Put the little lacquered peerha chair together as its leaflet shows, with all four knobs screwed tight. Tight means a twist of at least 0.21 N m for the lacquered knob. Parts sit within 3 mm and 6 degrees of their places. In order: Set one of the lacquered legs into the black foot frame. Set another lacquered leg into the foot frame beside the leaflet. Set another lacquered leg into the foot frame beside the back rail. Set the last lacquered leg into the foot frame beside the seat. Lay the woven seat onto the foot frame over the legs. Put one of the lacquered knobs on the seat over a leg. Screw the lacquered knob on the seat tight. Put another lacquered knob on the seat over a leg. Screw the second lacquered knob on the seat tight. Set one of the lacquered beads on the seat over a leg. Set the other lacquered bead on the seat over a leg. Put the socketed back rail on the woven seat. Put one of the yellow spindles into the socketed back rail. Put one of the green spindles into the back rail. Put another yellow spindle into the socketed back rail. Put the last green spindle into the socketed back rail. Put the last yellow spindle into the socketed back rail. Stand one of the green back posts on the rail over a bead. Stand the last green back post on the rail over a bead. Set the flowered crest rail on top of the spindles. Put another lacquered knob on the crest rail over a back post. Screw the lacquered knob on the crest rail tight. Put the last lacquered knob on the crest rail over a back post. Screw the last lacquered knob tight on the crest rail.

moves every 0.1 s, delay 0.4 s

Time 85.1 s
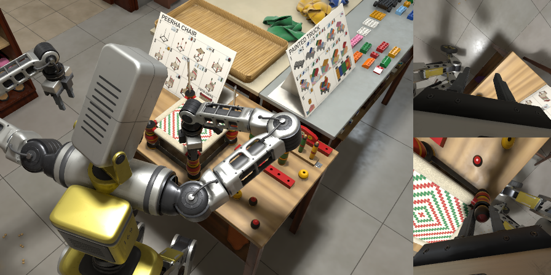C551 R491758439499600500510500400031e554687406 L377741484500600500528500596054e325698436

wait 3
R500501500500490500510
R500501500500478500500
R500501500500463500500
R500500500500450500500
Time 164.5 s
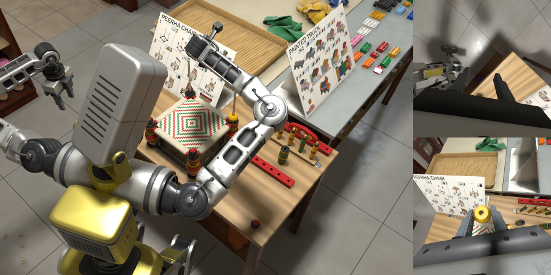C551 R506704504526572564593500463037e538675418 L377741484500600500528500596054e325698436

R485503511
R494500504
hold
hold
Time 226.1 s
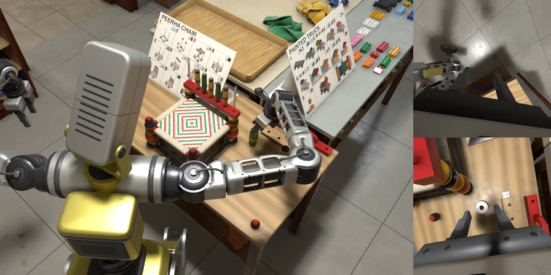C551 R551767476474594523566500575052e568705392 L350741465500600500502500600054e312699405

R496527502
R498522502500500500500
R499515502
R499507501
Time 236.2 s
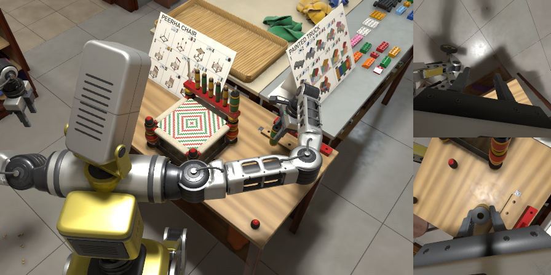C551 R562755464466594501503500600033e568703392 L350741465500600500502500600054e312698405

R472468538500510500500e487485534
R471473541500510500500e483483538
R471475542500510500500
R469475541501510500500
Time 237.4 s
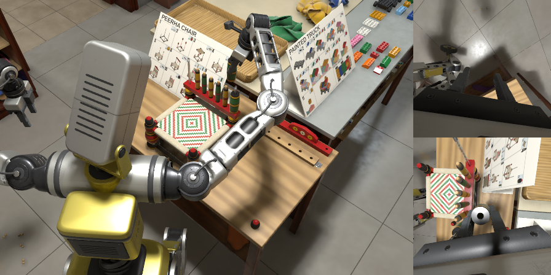C551 R521716507470594515546500589033e545685430 L350741465500600500502500600054e312699405

R452477511501509500500
R458480509501508500500
R469485506500506501500
R482491503500504501500
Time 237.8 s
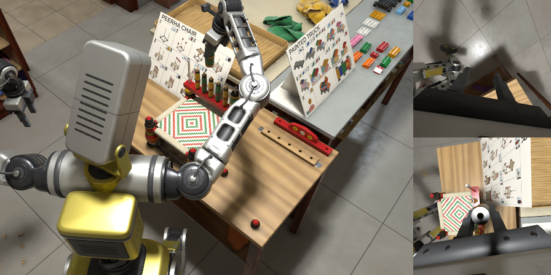C551 R500705514473594520559500581033e533677437 L350741465500600500502500600054e312698405

R492496501
hold
hold
hold
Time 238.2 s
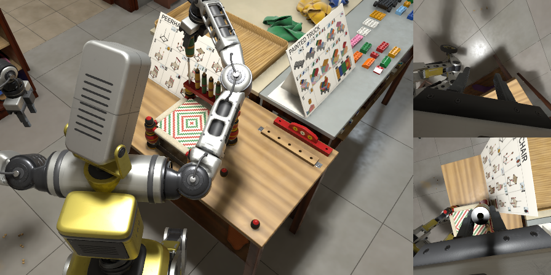C551 R487699516475594523567500575033e522674441 L350741465500600500502500600054e312698405

hold
R501508500e504501498
R502516501e508504498
R502515501
R501512500
R500512499
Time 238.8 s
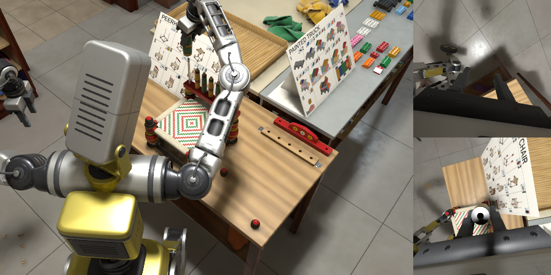C551 R486699517475594523567500574033e523674440 L350741465500600500502500600054e312698405

R500516500
R501527500
R500538500500499500500
R501545500e514517499
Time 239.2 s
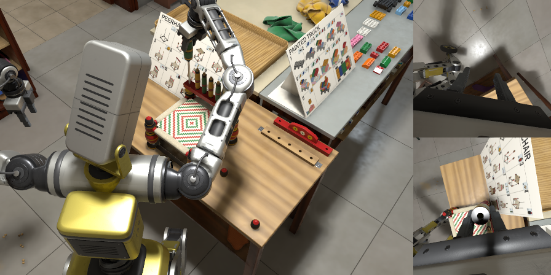C551 R487705517475594523567500574033e526676440 L350741465500600500502500600054e312698405

R500545500e512516498
R500538500
R500530500
R500519500
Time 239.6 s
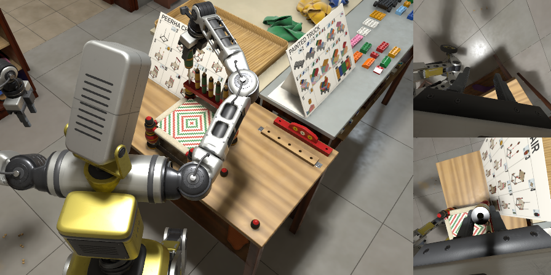C551 R487718517475594523566500575033e531682440 L350741465500600500502500600054e312698405

R500512500
R500506500
hold
hold
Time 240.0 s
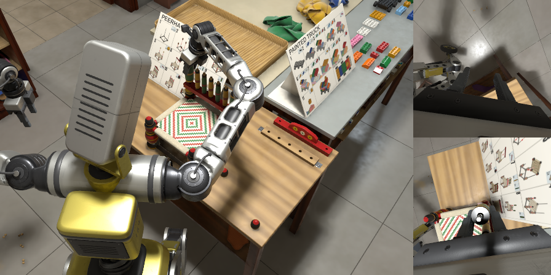C551 R487733517475594523566500575033e534688440 L350741465500600500502500600054e312698405

R501502500500500500513
hold
R500500500
hold
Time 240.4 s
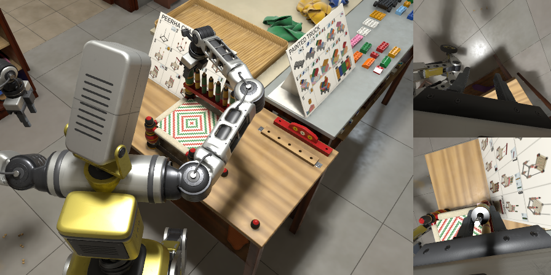C551 R487735517474594523566500575033e534688440 L350741465500600500502500600054e312698405

R500493499
R502483499
R502468499
R501456498e492480499
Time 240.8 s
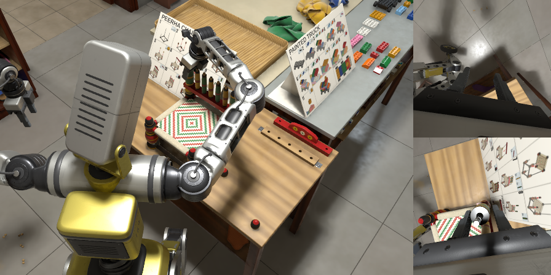C551 R487735517474594523566500575046e534689440 L350741465500600500502500600054e312698405

R507452497499504499500e492476496
R518456496498512498500e495477494
R530470494496520498500e502482491
R541489492494527497500
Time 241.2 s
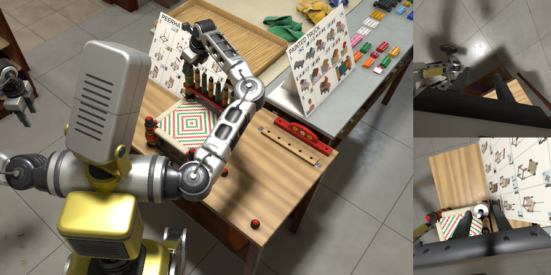C551 R488723516474594523566500575046e533684439 L350741465500600500502500600054e312698405

R547504490493531497500
R546510489493533498500
R544511488494533500500
R542510488495533501500
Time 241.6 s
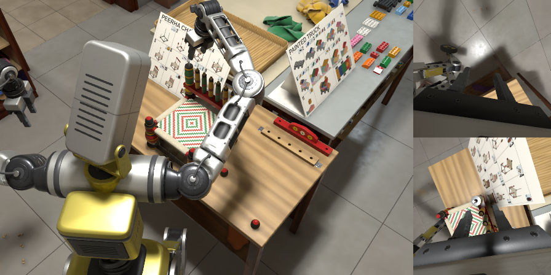C551 R499710514484596523584501555046e533676436 L350741465500600500502500600054e312698405

R541510488496533501500e515500486
R540511488497533501500e515500485
R539511488499533501500e516502485
R539511489500533501500
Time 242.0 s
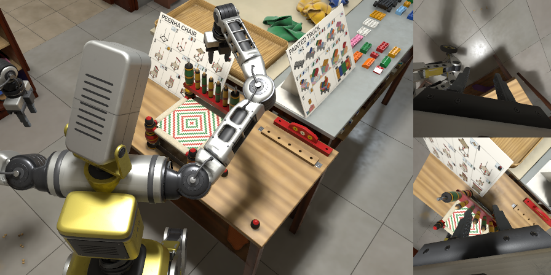C551 R518715509495598520600503509046e541677430 L350741465500600500502500600054e312698405

R539510490502533501500
R540510490503533500500
R541510489503533499500
R541510488504533498500e512503484
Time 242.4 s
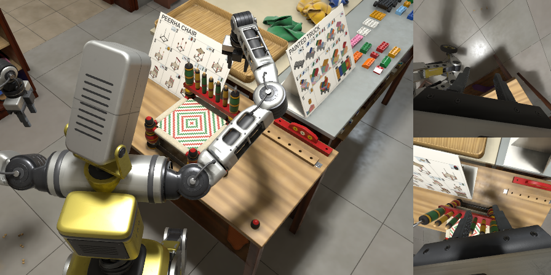C551 R535719504502598518592505461046e548678424 L350741465500600500502500600054e312698405

R542510487504533497500e511502484
R541509486504532497500e510504487
R535508488503527497500e507504490
R526506490502520497500
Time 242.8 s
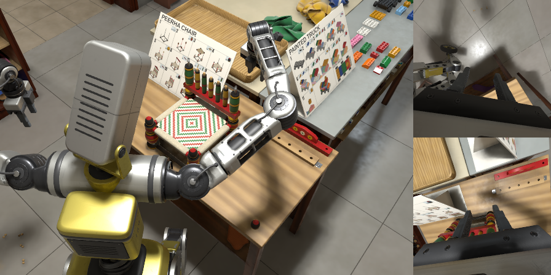C551 R552724499513597519563507422046e554680417 L350741465500600500502500600054e312698405

R516503494501512498500
hold
R502501499
R500501500500500500500
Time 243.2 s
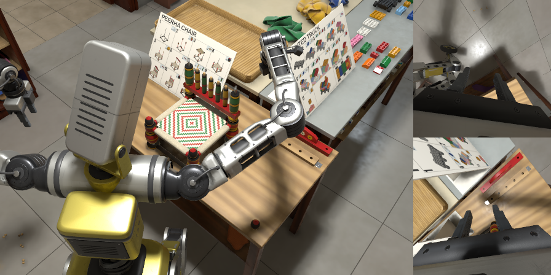C551 R567727494524596516528509405046e557682413 L350741465500600500502500600054e312698405

hold
hold
R500502500 L500502500
R500509500e500508500 L500509500e500508500
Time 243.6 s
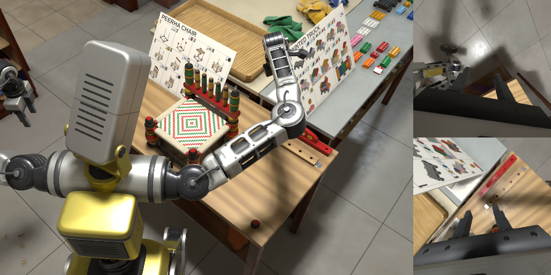C551 R569727493526595516524509403046e557682413 L350741465500600500502500600054e312698405

R500517500e500516500 L500518500e500517500
R500523500e500522500 L500524500e500522500
R499523500e500522500 L500524500e500522500
R500521500e500521500 L500520500e500521500
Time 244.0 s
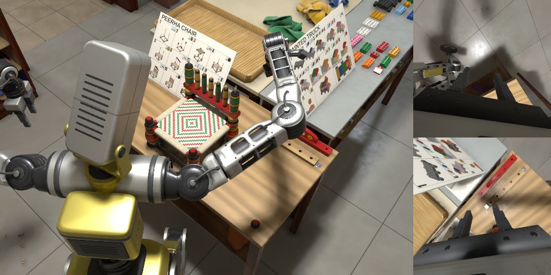C551 R569729493526595516524509403046e557683413 L350742465500600500502500600054e312699405

R500513500e499516501 L500513500e500517500
hold
R500500500
hold
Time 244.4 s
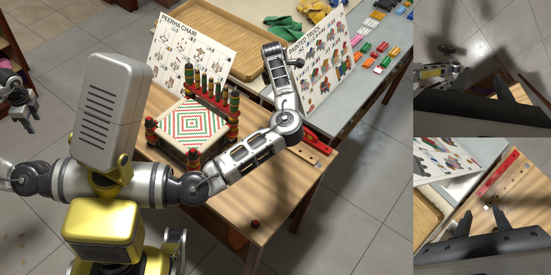C551 R569739493526595516524509403046e557693413 L350752465500600500502500600054e312709404

hold
hold
R507507498500506500478
R515515495500512500500
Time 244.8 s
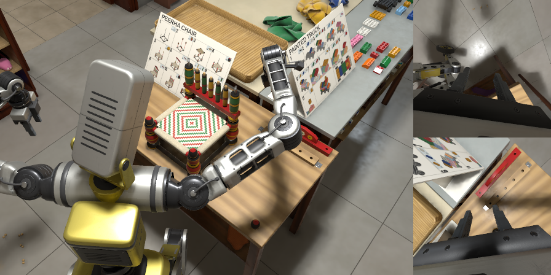C551 R569740493526595516524509403046e557695413 L350753465500600500502500600054e312711405

R524523492501519501500
R530528490501524501500
R534532489501527500500
R535533488502527500500
R535533488502528500500
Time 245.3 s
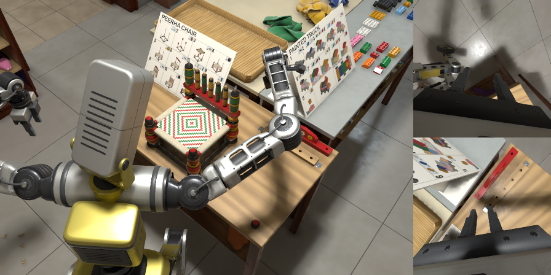C551 R573744492527595513513510401024e558697413 L350753465500600500502500600054e312711405

R534533488502528500500
R532532490502526500500
R529530490501523500500
R521524493501516500500
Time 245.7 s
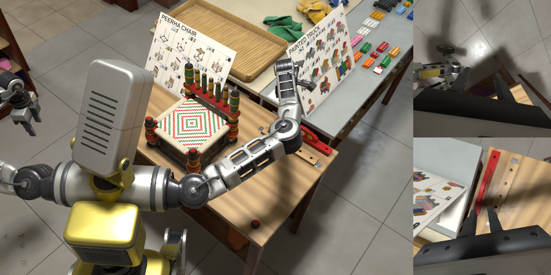C551 R587757487529596504474512404024e559703414 L350753465500600500502500600054e312711405

R512518497501509500500
R505509499
hold
hold
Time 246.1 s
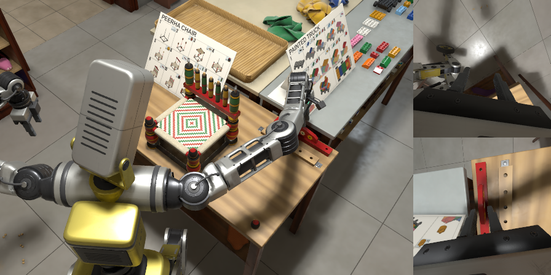C551 R600771482529596494441513420024e557710420 L350753465500600500502500600054e312711404

hold
hold
R502509500
R504518500
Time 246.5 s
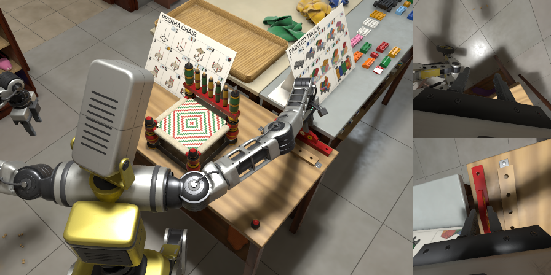C551 R602774482528596494437514424024e556711421 L350753465500600500502500600054e312711404

R505525501
R505525501
R503520501
R502513500
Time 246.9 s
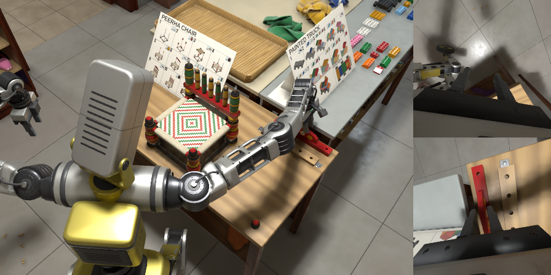C551 R603778482528596494437514423024e556713421 L350753465500600500502500600054e312711405

R501506500
hold
hold
hold
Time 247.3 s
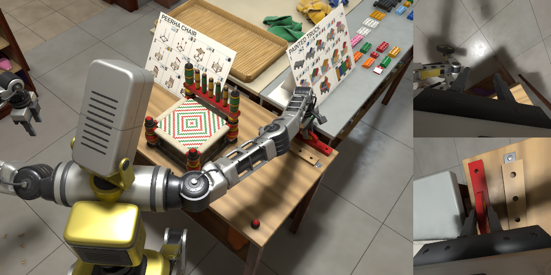C551 R605786482528596494437514423024e554719424 L350753465500600500502500600054e312711405

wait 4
R500500500500500500475
hold
hold
hold
R499495499500499499500
R495485497499496500500
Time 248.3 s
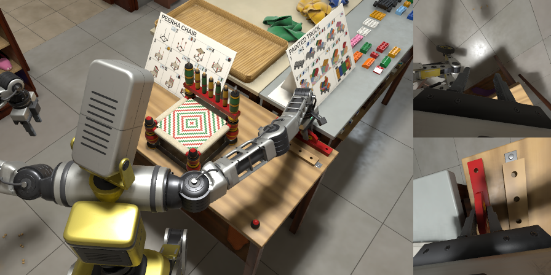C551 R605786482528596494437514423014e554719424 L350753465500600500502500600054e312711405

R489475493499490500500
R481470487500484501500
R476469482500479501500
R471467480499475501500e518486453
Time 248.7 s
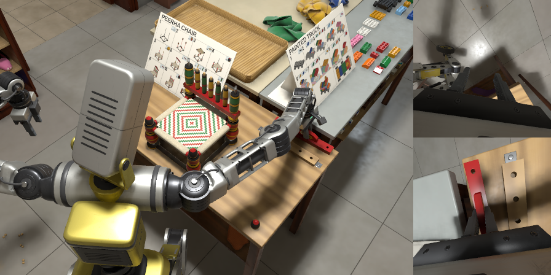C551 R604784481529596494439513422014e556717422 L350753465500600500502500600054e312711405

R468465479498473501500
R466464478498472501500
R467463478498471501500
R466462481498470500500
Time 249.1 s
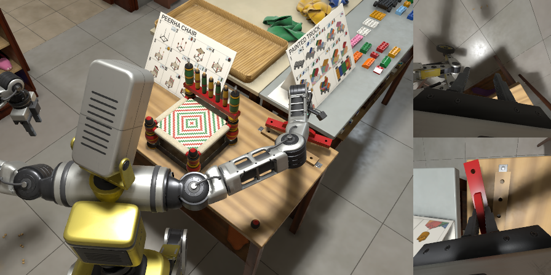C551 R595771475529596502465513407014e565709403 L350753465500600500502500600054e312711405

R466461485498470500500
R465460491498469500500
R465458497497467500500
R466458505497466500500
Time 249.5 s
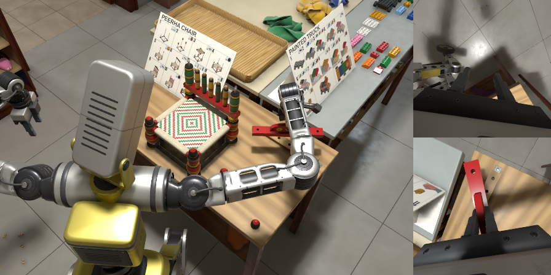C551 R580756466526596512506511401014e568711388 L350753465500600500502500600054e312711405

R468458513498467500500
R469458520499468500500e493473521
R471459525499468499500e490470524
R473461530499470499500e486469529
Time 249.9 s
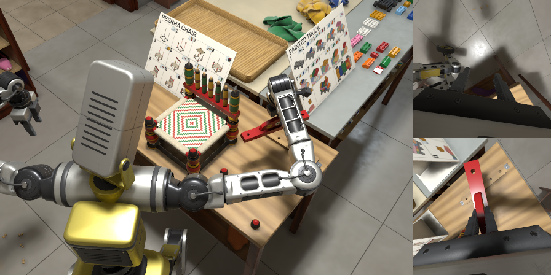C551 R566739464519596520551508414014e568709387 L350753465500600500502500600054e312711405

R475464533499471499500e483472531
R476464535500471499500e479472534
R476465534500471499500
R472468533500470499500
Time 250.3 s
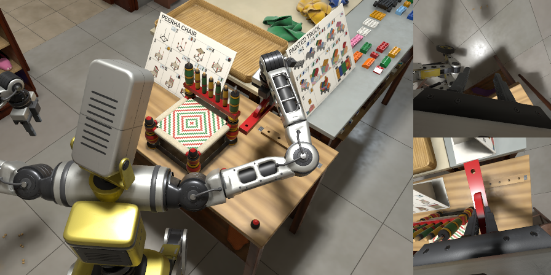C551 R554722474509597524584506446014e564697397 L350753465500600500502500600054e312711405

R467473530500469498500
R462481526501468498500
R458489521501467498500
R454497516500467499500e478494521
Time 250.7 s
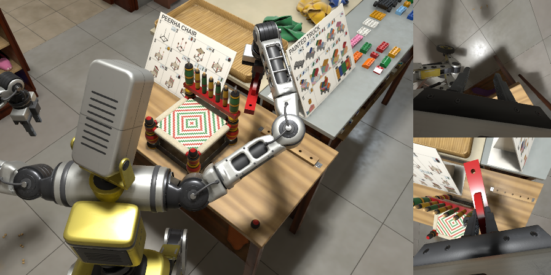C551 R543707489499597525599504487014e554687412 L350753465500600500502500600054e312711405

R451503512500467499500e480496519
R450506509501468499500e482500517
R454507508501470499500e483502517
R464506506501477499500e485501514
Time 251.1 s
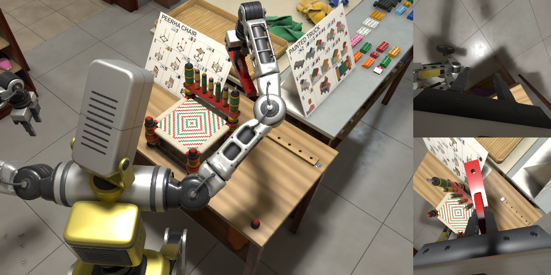C551 R525702498489597523594502534014e543682423 L350753465500600500502500600054e312711405

R476504503500485500500
R488502501500493500500
hold
hold
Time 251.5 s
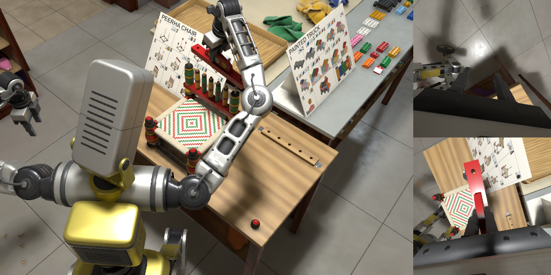C551 R506705502482597518571500570014e536683430 L350753465500600500502500600054e312711405

R501500500500500500500
hold
R500499500
hold
hold
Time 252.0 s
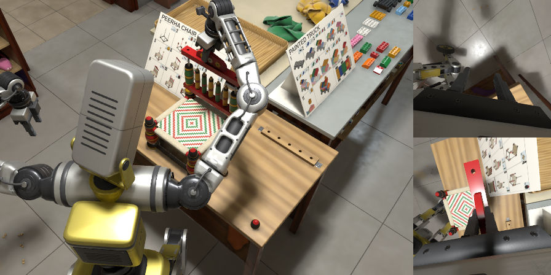C551 R503705502481597517567500575014e535683431 L350753465500600500502500600054e312711405

R500507499
R500513499
R500513499
R500509500
R500509500
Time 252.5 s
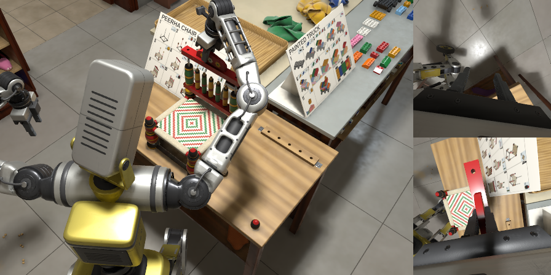C551 R503706502481597517567500575014e535683431 L350753465500600500502500600054e312711405

R500511500
R500511499
R500511499
R500509500
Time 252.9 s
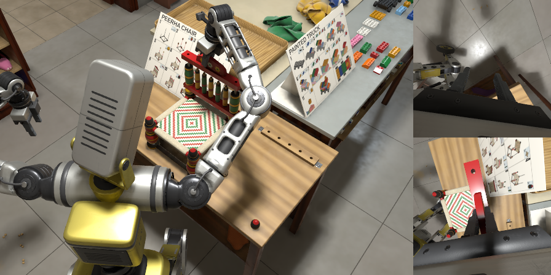C551 R503711502481597517567500574014e537686431 L350753465500600500502500600054e312711405

R500507500
R500507500
R500507500
R500504500
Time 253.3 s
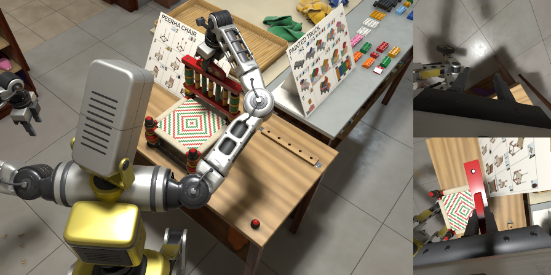C551 R503716502481597517567500575014e540688431 L350753465500600500502500600054e312711405

hold
R500500500500500500500
hold
R500501500500500500534
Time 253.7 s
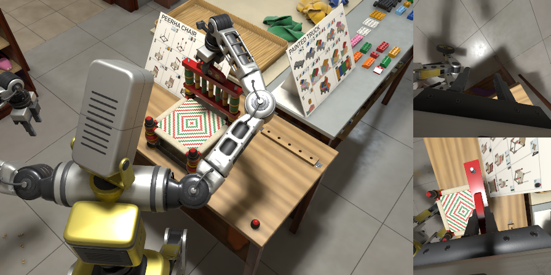C551 R503718502481597517567500574014e541689430 L350753465500600500502500600054e312711405

hold
hold
hold
R500498499
R501488499e497492498
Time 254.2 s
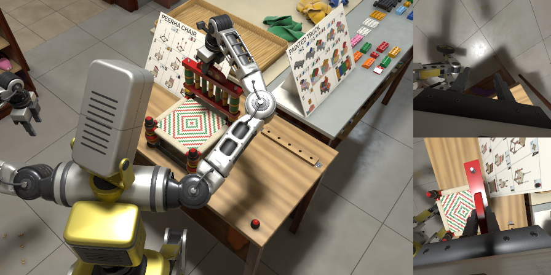C551 R503719502481597517567500574048e541690430 L350753465500600500502500600054e312711405

R502475499
R501460499
R501454496500499500500
R504467484499494498500
R508488470498490497500e512494485
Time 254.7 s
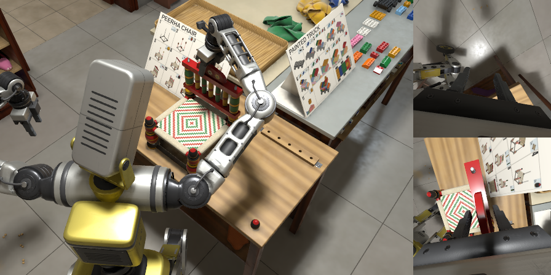C551 R503715502481597517567500574048e539687430 L350753465500600500502500600054e312711405

R510514463497488496500e528506478
R510532462497488496500e534516478
R510541463497488496500e534522477
R510543463497488497500e531523476
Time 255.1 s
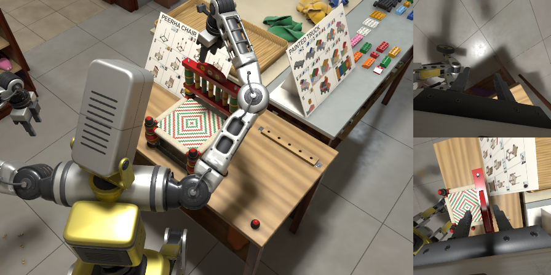C551 R504700497481597515562500578048e537681428 L350753465500600500502500600054e312711404

R510543463497488496500
R510542463498488496500
R510542463498487496500
R510541463498487496500
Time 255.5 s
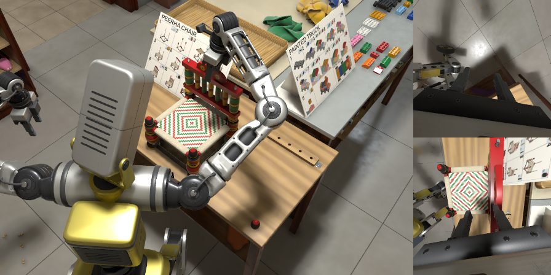C551 R509713481485598509548499588048e551689418 L350753465500600500502500600054e312711405

R510541464498488496500
R510541464498488496500
R510542464499488495500
R509543466499489495500
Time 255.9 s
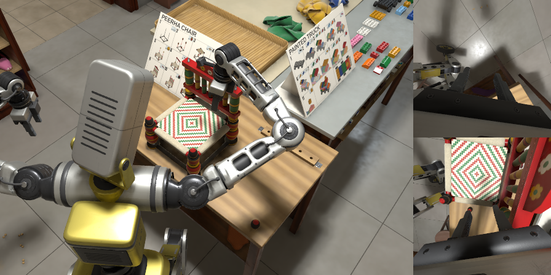C551 R513731465490599504531499595048e561700407 L350753465500600500502500600054e312711404

R508545469499490496500
R507547475499491497500
R505549484499494498500
R502549492
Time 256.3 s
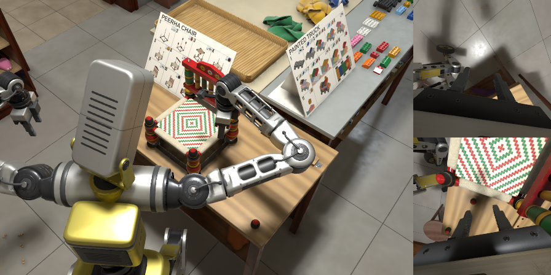C551 R517749450496600501514499599048e567709395 L350753465500600500502500600054e312711405

R501540497e499504497
R500527499
R500513501501500500500
hold
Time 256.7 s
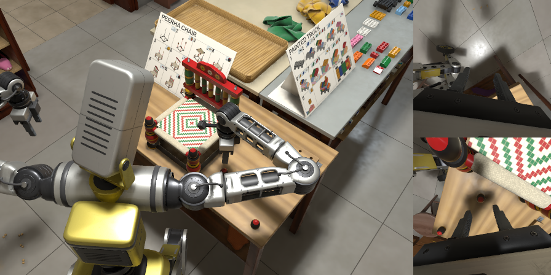C551 R520770441500600500503500600048e569716388 L350753465500600500502500600054e312711404

hold
hold
hold
R500500500 L500499500
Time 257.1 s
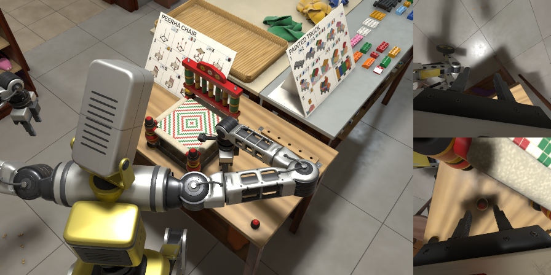C551 R520780441500600500503500600048e569716388 L350753465500600500502500600054e312711405

Re500497501 L500497500e500497500
L500494500e500494500
Re500492502 L500492500e500492500
R500501500e500491502 L500490500e500490500
Re500489503 L500488500e500487500
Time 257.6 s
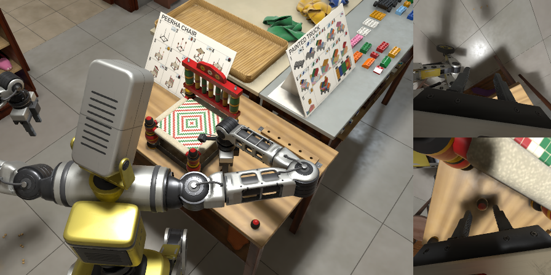C551 R520780441500600500503500600048e569716388 L350753465500600500502500600054e312710405

R500501500e500488503 L500486500e500485500
Re500486504 L500484500e500484500
Re499485504 L500483500e500483500
Re499484505 L500481500e500481500
